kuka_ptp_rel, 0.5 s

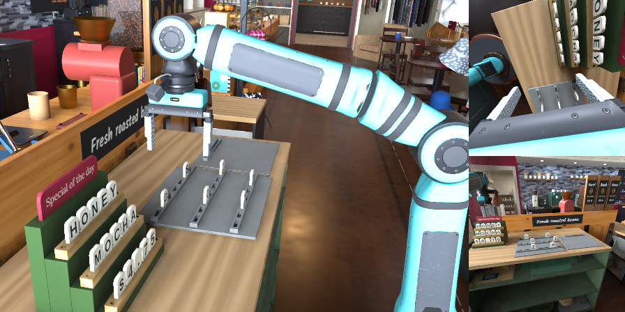R joints -26 -1 78 0 103 92, 565 249 298, 0 -1 -100, 91 41 0, 110. Base. Camera -20 912 624, 52 -77 -36, -82 -57 5

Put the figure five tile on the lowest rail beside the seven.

PTP_REL {A1 0.00, A2 -0.03, A3 1.13, A4 -0.01, A5 -1.11, A6 0.01}
